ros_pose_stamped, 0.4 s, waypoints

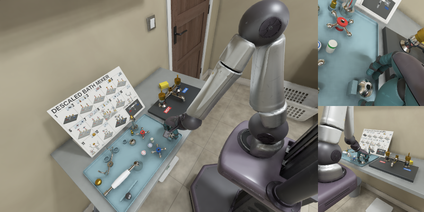R 401 125 849, 0 0 -100, 96 -27 0, 47, tips 15 16 124, 24 78 125, 7 78 125, -10 40 67, -21 39 60. Base. Camera 121 470 1504, 50 -50 -71, -76 -65 -9
pose: {position: {x: 0.4006, y: 0.1245, z: 0.8492}, orientation: {x: -0.798, y: -0.603, z: 0.001, w: 0.002}}
gripper: {position: 0.0472}
thumb: {thumb_x: 0.0152, thumb_y: 0.0157, thumb_z: 0.1241}
index: {index_x: 0.0236, index_y: 0.0778, index_z: 0.1252}
middle: {middle_x: 0.0065, middle_y: 0.0780, middle_z: 0.1255}
ring: {ring_x: -0.0099, ring_y: 0.0401, ring_z: 0.0666}
little: {little_x: -0.0215, little_y: 0.0389, little_z: 0.0599}
base: {forward: 0.0000, left: 0.0000, turn_left: 0.000}

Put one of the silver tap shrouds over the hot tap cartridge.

pose: {position: {x: 0.4004, y: 0.1247, z: 0.8365}, orientation: {x: -0.798, y: -0.603, z: -0.001, w: 0.000}}
gripper: {position: 0.0468}
thumb: {thumb_x: 0.0154, thumb_y: 0.0156, thumb_z: 0.1241}
index: {index_x: 0.0235, index_y: 0.0780, index_z: 0.1252}
middle: {middle_x: 0.0065, middle_y: 0.0776, middle_z: 0.1248}
ring: {ring_x: -0.0099, ring_y: 0.0401, ring_z: 0.0667}
little: {little_x: -0.0213, little_y: 0.0389, little_z: 0.0600}
base: {forward: -0.0001, left: -0.0001, turn_left: 0.000}
